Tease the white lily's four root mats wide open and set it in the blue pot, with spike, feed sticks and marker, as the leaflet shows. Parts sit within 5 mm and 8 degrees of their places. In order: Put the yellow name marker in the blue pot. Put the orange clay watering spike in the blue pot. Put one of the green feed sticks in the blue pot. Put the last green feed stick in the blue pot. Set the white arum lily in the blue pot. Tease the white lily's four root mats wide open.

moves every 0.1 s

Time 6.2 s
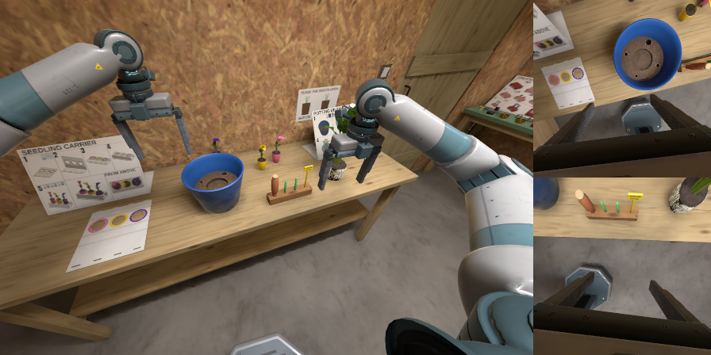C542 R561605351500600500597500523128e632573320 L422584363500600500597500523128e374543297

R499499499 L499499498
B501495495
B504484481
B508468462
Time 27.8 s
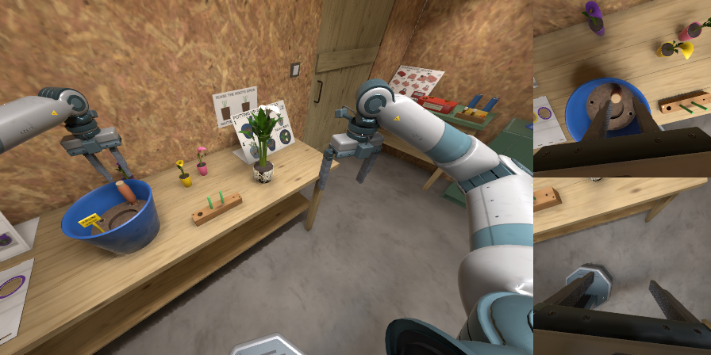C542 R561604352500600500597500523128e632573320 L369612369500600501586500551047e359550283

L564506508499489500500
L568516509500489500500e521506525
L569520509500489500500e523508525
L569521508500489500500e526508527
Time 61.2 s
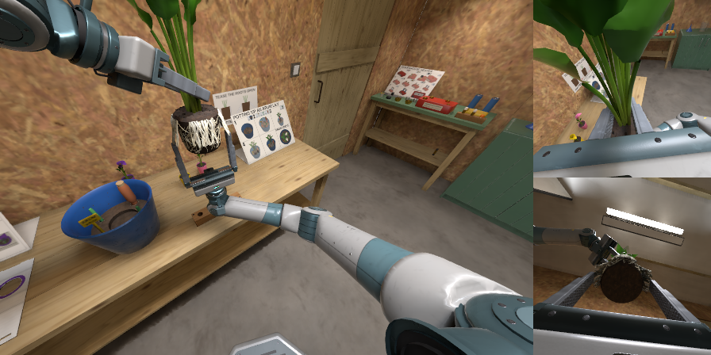C542 R459561351501400501586501551128e540624326 L463537357543556571586500449034e361511267

R501499499500500500469
hold
hold
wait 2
R502494499
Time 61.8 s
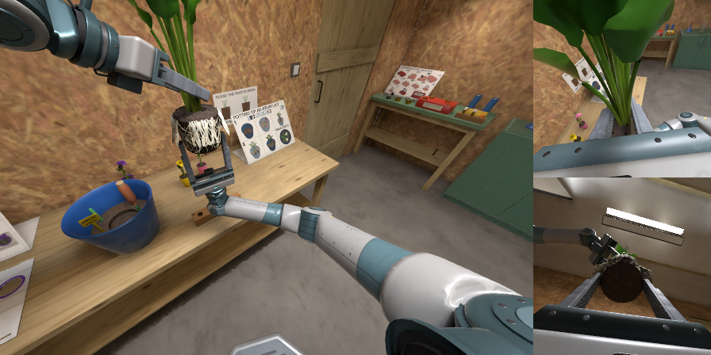C542 R459561351501400501586501551097e540624326 L463537357543556571586500449034e361511267

R502489499
R502485499
R502485498e499493505
R502488498e499494505
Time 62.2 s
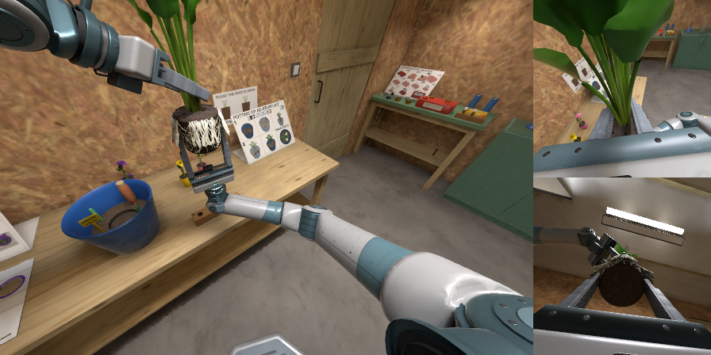C542 R459557351501400501586501551097e540623326 L463537357543556571586500449034e361511267

hold
hold
hold
hold
R502495499500500501531
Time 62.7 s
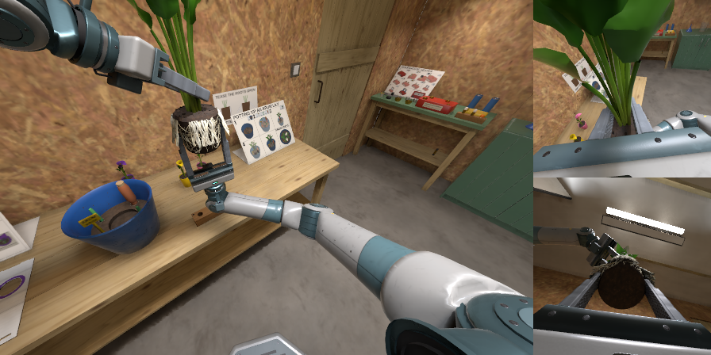C542 R459556351501400501586501551097e541621327 L463537357543556571586500449034e361511267

R502491499
R502487499
R501486498500500500500
R501488498
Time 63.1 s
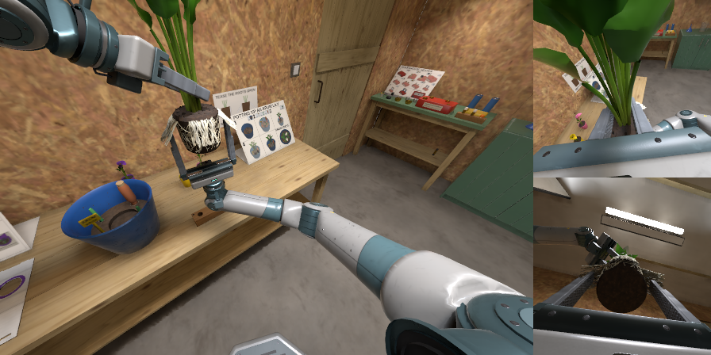C542 R459553351501400501586501551128e541621328 L463536357543556571586500449034e361511267

R501494499
R502508499
R502522499
R501533499e495509492
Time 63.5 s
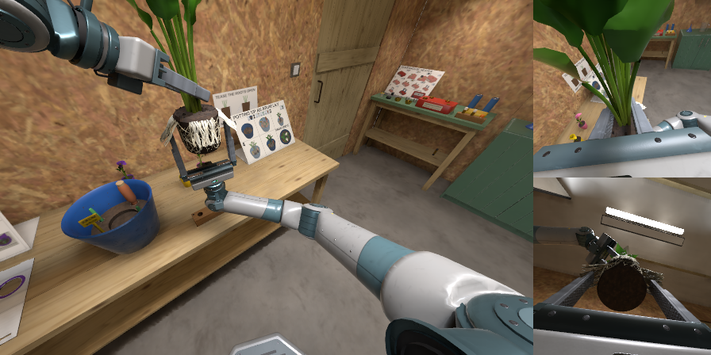C542 R459556351501400501586501551128e540621327 L463537357543556571586500449034e361511268

R501536499500503500500
R501526498500522500500
R502514498500543500500e494515486
R502504498500560500500e493517484
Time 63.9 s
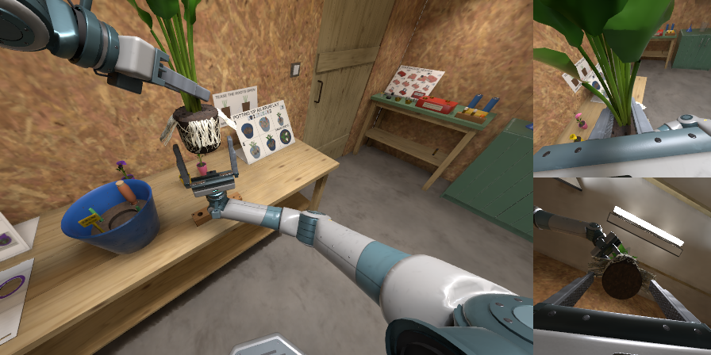C542 R459565351501400501596501526128e539626323 L463537357543556571586500449034e361511267

R502500499499567500500e493516483
R502499499499570500500
R501499499499570500500
R501499499499571499500e490517479
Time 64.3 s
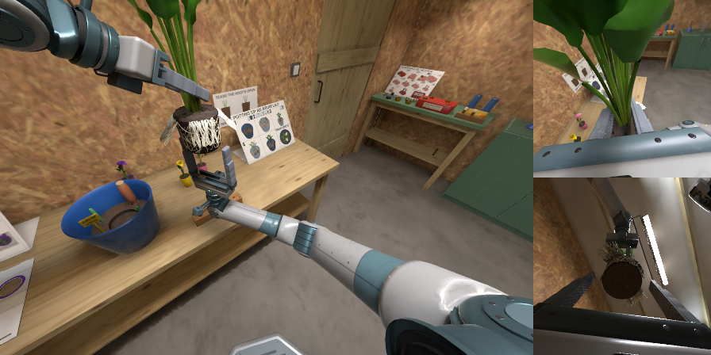C542 R459565351501400501587501451128e537632318 L463537357543556571586500449034e361511268

R501500499499567499500
R502499499499549500500
R502499499500527500500
hold
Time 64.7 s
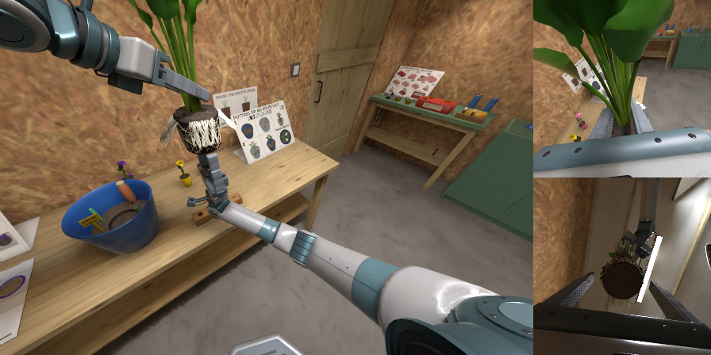C542 R459565351501400501552500414128e534636312 L463537357543556571586500449034e361511268

R502499499
hold
hold
R502499499500500500468
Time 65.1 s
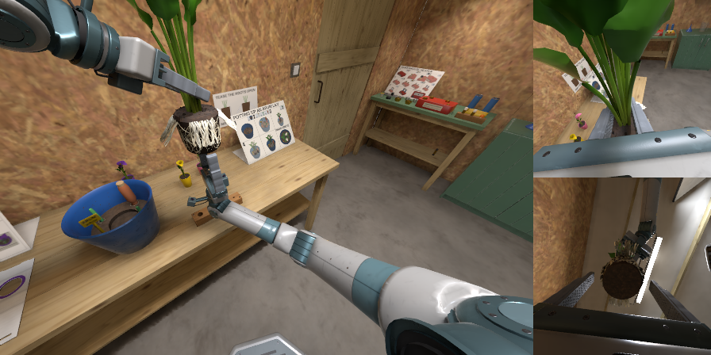C542 R459565351501400501551500414128e534636312 L463537357543556571586500449034e361511268

hold
hold
hold
R502495498
R502489498500501499500
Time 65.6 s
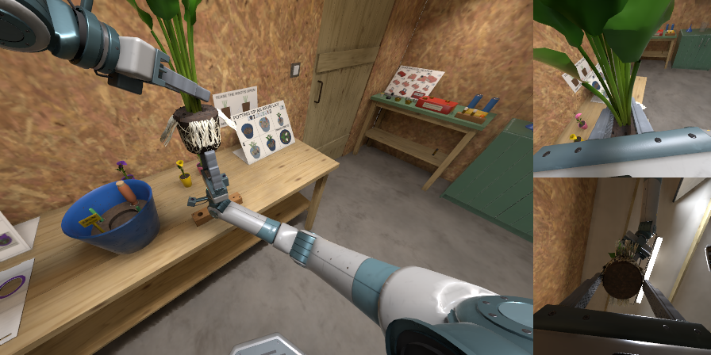C542 R459565351501400501551500414096e535636312 L463537357543556571586500449034e361511268

R503483498500502499500
R503480498
R502483498
R501489498
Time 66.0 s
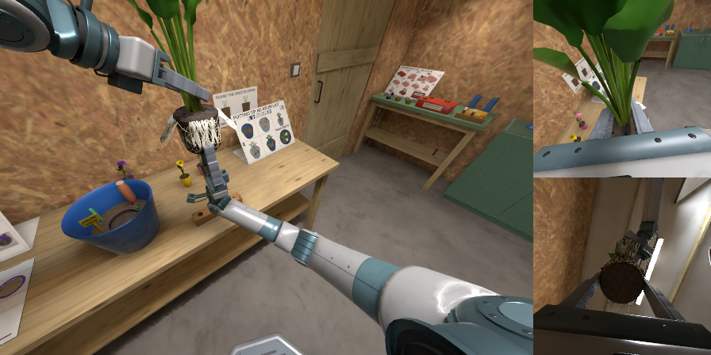C542 R459560351500400501549499413096e536636312 L463536357543556571586500449034e361511268

R501493499
hold
hold
hold
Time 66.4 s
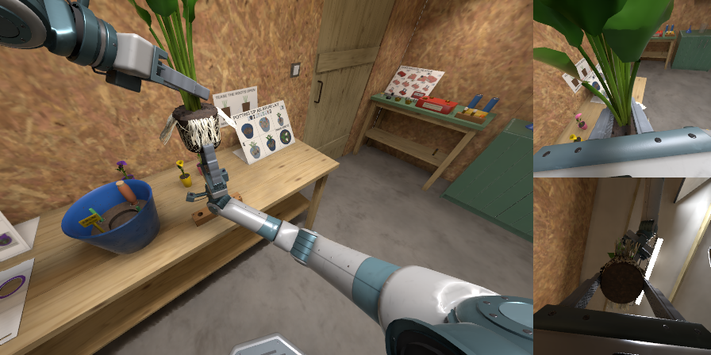C542 R459560351500400500549500413097e535636313 L463536357543555571586499449034e361511267

R501495499500500500532
hold
hold
L502501498500501501500
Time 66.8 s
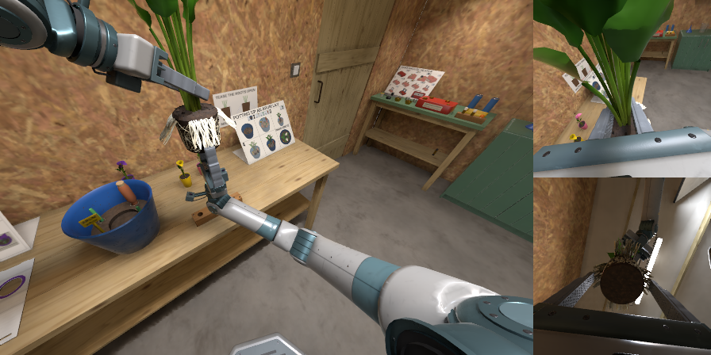C542 R459559351501400500549500413128e535636313 L462536357543555571586500449034e361511267

R502500499e503499503
R502505499
R502507499
hold
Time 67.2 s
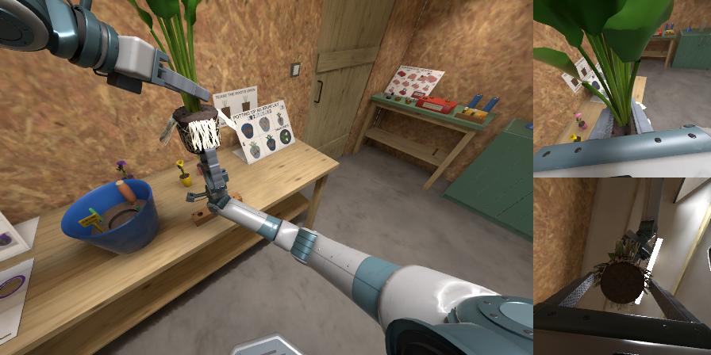C542 R459560351501400500549500413128e535635313 L463537357543556571586500448034e361511268

hold
hold
hold
hold
R501500499500500500469
